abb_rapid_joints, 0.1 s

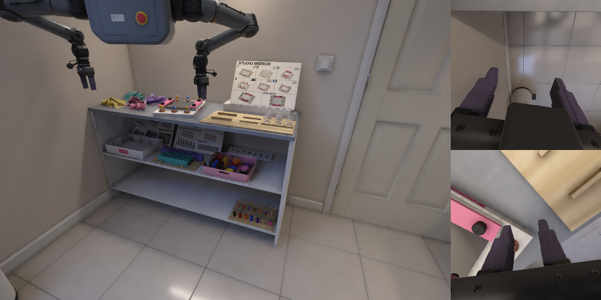R joints 76 59 -114 133 -67 -29 34, 261 -257 946, 0 0 -100, -82 -58 0, 36. L joints 86 89 -110 121 -69 -12 87, 301 450 992, 0 0 -100, -53 -85 0, 76. Torso joints 712. Base. Camera -1108 -375 1239, 90 -2 -44, -2 -100 1
T_ROB_R: MoveAbsJ [76.2,59.2,-113.8,133.0,-67.3,-29.0,34.1], vmax, fine, tool0;
T_ROB_R: g_MoveTo 35.5;
T_ROB_L: MoveAbsJ [86.3,89.3,-110.2,120.7,-69.1,-12.0,86.9], vmax, fine, tool0;
T_ROB_L: g_MoveTo 76.4;
Set_torso [711.8];
Set_base [0.0,0.0,0.0];

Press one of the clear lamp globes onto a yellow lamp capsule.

T_ROB_R: MoveAbsJ [75.8,70.9,-113.4,132.3,-64.2,-27.5,28.7], vmax, fine, tool0;
T_ROB_R: g_MoveTo 54.9;
T_ROB_L: MoveAbsJ [86.3,89.3,-110.2,120.7,-69.1,-12.1,87.0], vmax, fine, tool0;
Set_base [0.2,0.1,0.0];
